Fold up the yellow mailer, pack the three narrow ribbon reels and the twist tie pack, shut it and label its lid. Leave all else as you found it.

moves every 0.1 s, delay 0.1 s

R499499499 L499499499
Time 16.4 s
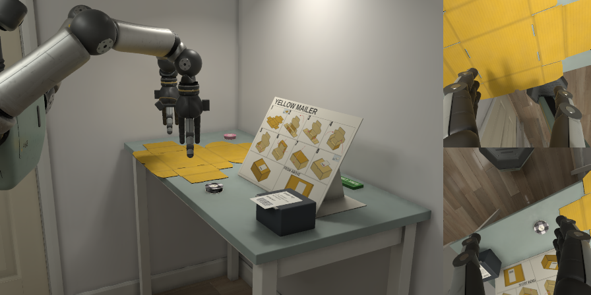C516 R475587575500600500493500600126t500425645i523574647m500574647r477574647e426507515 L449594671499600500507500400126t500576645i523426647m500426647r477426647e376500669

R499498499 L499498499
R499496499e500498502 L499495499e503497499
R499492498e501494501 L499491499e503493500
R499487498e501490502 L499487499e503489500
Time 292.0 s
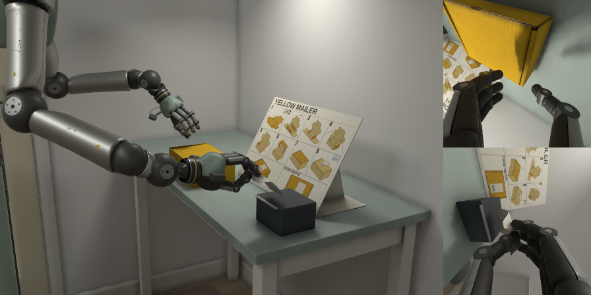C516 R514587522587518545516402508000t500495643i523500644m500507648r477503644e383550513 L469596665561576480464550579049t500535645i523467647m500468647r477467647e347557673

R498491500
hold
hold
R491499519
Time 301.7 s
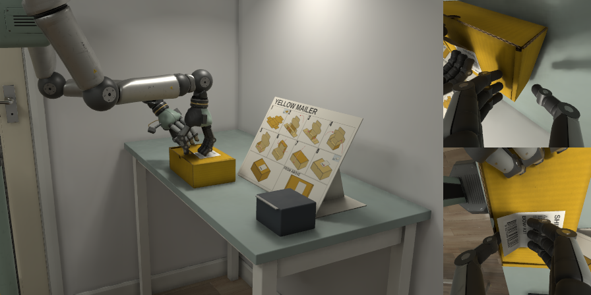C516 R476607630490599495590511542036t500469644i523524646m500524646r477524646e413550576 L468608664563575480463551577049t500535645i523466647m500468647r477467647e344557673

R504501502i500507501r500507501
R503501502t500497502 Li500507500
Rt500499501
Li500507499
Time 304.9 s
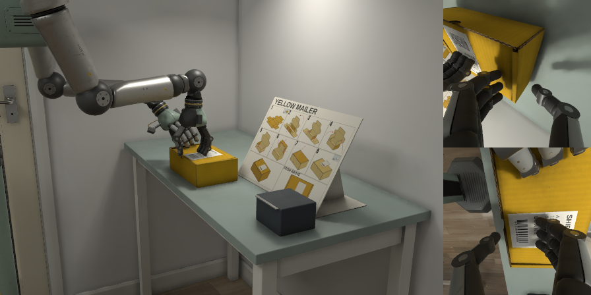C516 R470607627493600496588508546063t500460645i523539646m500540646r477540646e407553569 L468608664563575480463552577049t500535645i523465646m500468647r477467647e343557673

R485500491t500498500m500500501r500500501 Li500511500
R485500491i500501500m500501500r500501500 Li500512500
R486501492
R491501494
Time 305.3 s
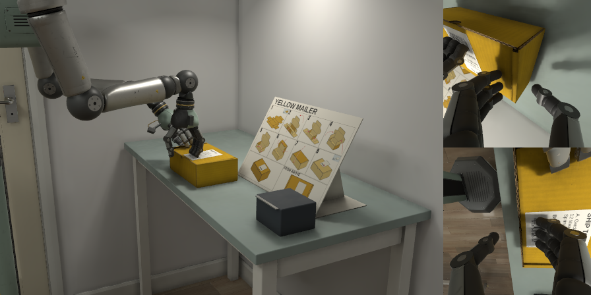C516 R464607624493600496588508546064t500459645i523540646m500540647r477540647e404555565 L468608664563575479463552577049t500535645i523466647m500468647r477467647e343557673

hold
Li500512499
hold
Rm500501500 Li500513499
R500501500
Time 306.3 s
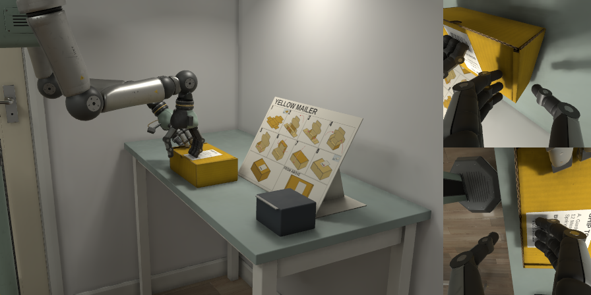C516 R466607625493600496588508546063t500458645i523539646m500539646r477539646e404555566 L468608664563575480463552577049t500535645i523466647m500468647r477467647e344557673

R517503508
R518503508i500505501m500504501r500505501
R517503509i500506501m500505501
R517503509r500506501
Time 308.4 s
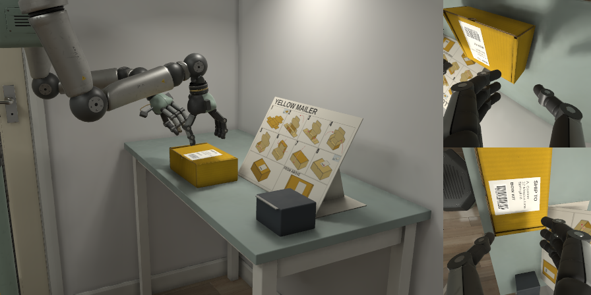C516 R485592615513599507588485546082t500449645i523550647m500549647r477550647e407555562 L458594672562577484459549577058t500539645i523463647m500463647r477463647e338558673

R502496450 L463496527e475497507
R501497469t500498500 L463496527499500499500e475496508
R500499489 L466497525
L479498515500500500500
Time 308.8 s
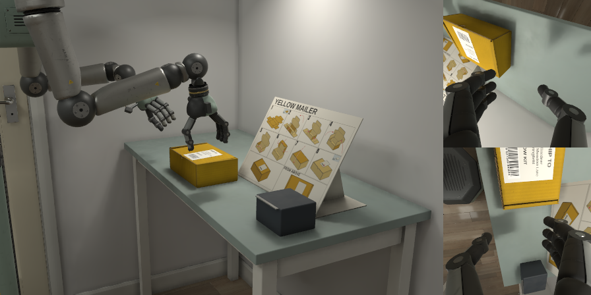C516 R486591598512599508588485546089t500446645i523553647m500553647r477553647e401557555 L442593683563576484460550577073t500546645i523455647m500455647r477455647e326556677

L492500506
hold
hold
hold
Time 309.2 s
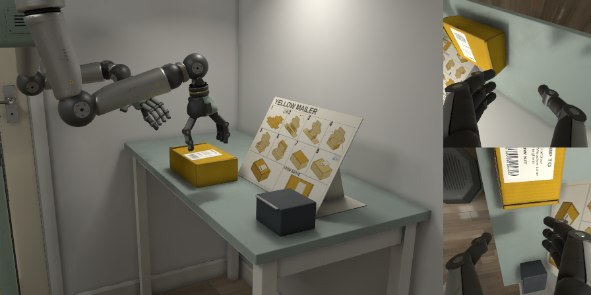C516 R486591599512599507588486546090t500445645i523553647m500553647r477553647e402557555 L439593686563576484460550577074t500547645i523455647m500455647r477455647e322555679

hold
R498500499 L499499499
L500499498
hold
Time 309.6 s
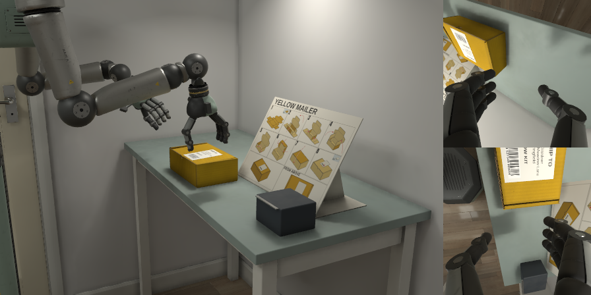C516 R486591598512599507588486546090t500445645i523553647m500553647r477553647e401557555 L439593686563576484460550577074t500547645i523455647m500455647r477455647e322555679

hold
hold
hold
hold
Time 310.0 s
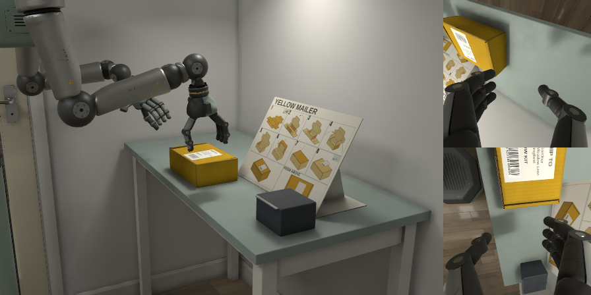C516 R486591598512599507588486546090t500445645i523553647m500553647r477553647e401557555 L439593686563576484460550577074t500547645i523455647m500455647r477455647e322555679

hold
hold
hold
hold
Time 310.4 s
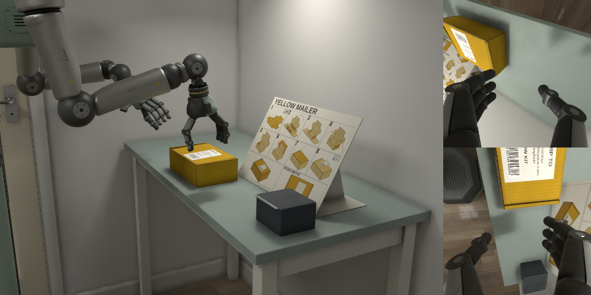C516 R486591598512599507588486546090t500445645i523553647m500553647r477553647e401557555 L439593686563576484460550577074t500547645i523455647m500455647r477455647e322555679

done
